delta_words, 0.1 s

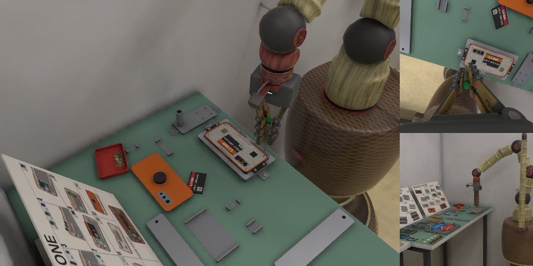R 134 621 581, 0 100 0, -85 0 53, 10. Base. Camera 1567, -3 72 69, 100 4 0

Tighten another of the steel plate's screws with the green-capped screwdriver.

R left 1 up 3 ccw 23 close 10 B500500500
